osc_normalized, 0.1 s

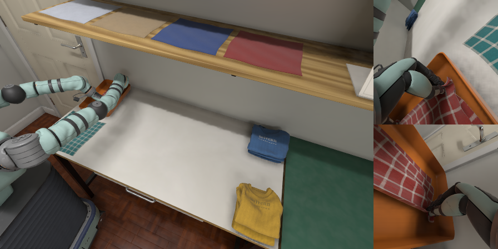R 786 -212 822, 32 -3 -95, 53 83 15, 0, tips 11 37 105, 18 39 104, 3 41 106. L 594 -201 822, 10 -1 -99, -3 100 -2, 0, tips 12 -31 105, 18 -42 105, 3 -41 106. Base. Camera -149 -835 1641, 67 11 -74, 21 -98 5

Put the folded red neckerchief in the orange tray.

[0.002, 0.001, -0.003, 0.000, 0.000, 0.000, 1.00, 0.000, 0.000, 0.000, 0.000, 0.000, 0.000, 0.000, 0.000, 0.000, -0.004, 0.001, -0.006, 0.000, 0.000, 0.000, 1.00, 0.000, 0.000, 0.000, 0.000, 0.000, 0.000, 0.000, 0.000, 0.000, 0.000, 0.000, 0.000]
